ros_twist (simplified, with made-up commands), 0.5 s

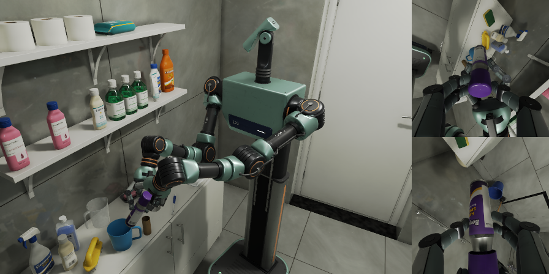R 672 -88 432, 60 31 -74, -78 43 -45, 34, tips 0 -26 144, 12 26 146, -12 26 146. L 659 -51 491, -4 -64 -77, 54 -66 52, 33, tips 0 26 145, 12 -24 146, -12 -25 146. Camera 1095 618 1135, -65 -59 -47, -67 74 0

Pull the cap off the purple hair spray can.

right_twist: {linear: {x: 0.004, y: -0.004, z: -0.006}, angular: {x: 0.00, y: 0.00, z: 0.00}}
right_gripper: {position: 0.020}
right_thumb: {thumb_x: 0.000, thumb_y: 0.000, thumb_z: 0.000}
right_index: {index_x: 0.000, index_y: 0.000, index_z: 0.000}
right_middle: {middle_x: 0.000, middle_y: 0.002, middle_z: 0.004}
left_twist: {linear: {x: -0.006, y: 0.012, z: 0.022}, angular: {x: 0.00, y: 0.00, z: 0.00}}
left_gripper: {position: 0.018}
left_thumb: {thumb_x: 0.000, thumb_y: 0.000, thumb_z: 0.000}
left_index: {index_x: 0.000, index_y: 0.000, index_z: 0.000}
left_middle: {middle_x: 0.000, middle_y: 0.000, middle_z: 0.000}
